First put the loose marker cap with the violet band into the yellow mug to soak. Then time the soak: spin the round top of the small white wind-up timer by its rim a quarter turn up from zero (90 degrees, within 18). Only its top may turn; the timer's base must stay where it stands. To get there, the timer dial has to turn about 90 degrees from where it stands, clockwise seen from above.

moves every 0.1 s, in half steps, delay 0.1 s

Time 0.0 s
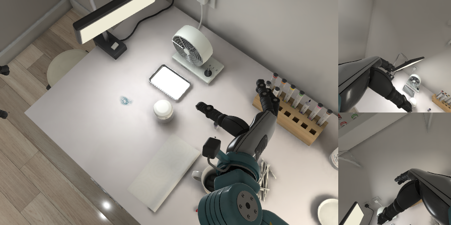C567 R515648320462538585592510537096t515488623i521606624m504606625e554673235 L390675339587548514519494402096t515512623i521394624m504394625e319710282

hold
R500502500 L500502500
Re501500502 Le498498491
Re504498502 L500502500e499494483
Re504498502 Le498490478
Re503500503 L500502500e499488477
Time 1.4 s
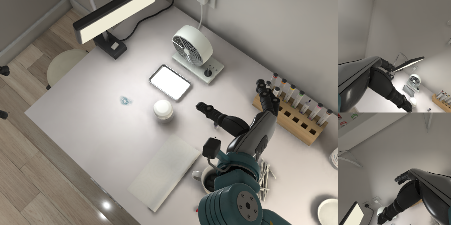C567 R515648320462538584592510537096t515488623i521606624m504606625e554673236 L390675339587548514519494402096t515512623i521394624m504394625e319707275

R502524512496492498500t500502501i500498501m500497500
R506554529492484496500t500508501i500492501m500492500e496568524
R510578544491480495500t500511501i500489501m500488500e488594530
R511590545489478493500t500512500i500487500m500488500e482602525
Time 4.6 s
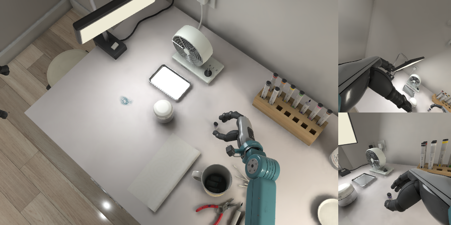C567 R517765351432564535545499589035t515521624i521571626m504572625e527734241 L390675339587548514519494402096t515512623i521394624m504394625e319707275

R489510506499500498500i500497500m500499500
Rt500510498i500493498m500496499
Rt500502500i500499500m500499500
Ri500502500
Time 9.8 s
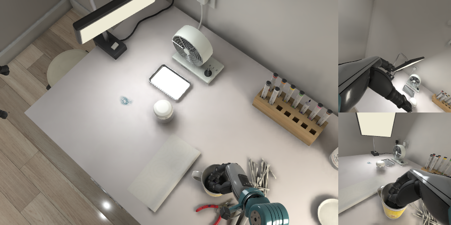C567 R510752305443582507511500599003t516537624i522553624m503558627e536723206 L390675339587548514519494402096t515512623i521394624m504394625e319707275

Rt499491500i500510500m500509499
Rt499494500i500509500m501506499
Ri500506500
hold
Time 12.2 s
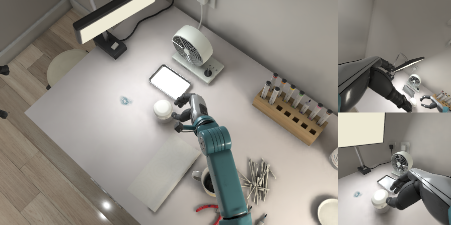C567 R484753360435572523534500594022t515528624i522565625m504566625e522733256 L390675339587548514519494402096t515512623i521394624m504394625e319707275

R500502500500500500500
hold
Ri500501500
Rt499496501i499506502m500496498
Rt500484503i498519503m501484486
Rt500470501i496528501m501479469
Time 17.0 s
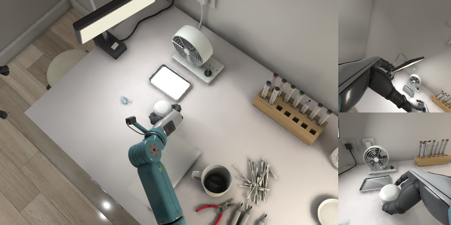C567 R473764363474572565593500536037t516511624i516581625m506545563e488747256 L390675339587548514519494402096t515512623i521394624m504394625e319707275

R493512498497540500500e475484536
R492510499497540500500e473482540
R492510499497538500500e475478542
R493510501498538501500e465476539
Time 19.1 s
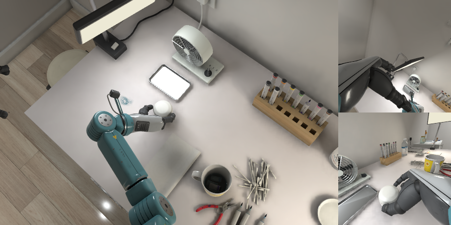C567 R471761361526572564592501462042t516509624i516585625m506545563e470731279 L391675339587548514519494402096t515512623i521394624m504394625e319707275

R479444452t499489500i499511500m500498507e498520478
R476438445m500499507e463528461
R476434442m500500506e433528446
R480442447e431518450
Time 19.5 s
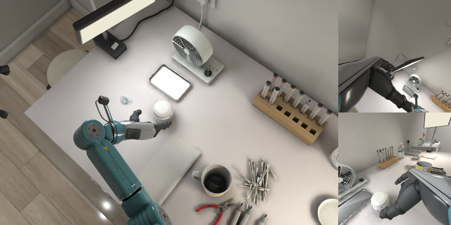C567 R466749350525572564593501462058t515497624i515597625m506543571e468736273 L391675339587548514519494402096t515512623i521394624m504394625e319707276

R486454457e447508463
R493476475m500500501e468502480
R496492493
hold
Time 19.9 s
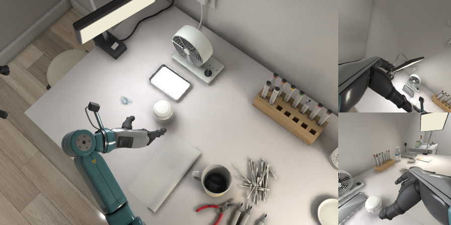C567 R463741343526572564592501462059t515497624i515597625m506543574e457739264 L391675339587548514519494402096t515512623i521394624m504394625e319707276

hold
hold
hold
hold
hold
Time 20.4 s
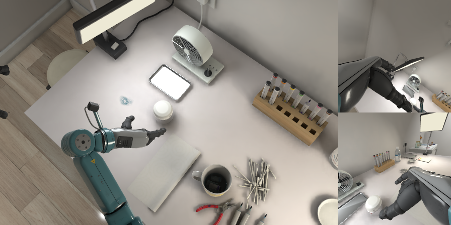C567 R463741343526572564592501462059t515497624i515597625m506543574e457739265 L391675339587548514519494402096t515512623i521394624m504394625e319707275

hold
hold
hold
hold
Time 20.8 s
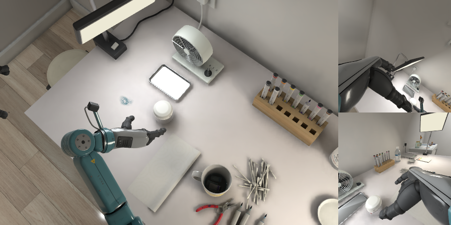C567 R463741343526572564592501462059t515497624i515597625m506543574e457739265 L391675339587548514519494402096t515512623i521394624m504394625e319707275

hold
hold
hold
hold
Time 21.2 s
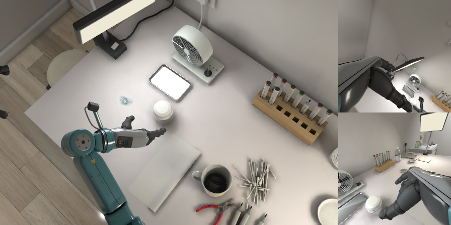C567 R463741343526572564592500462059t515497624i515597625m506543574e457739265 L391675339587548514519494402096t515512623i521394624m504394625e319707275

done
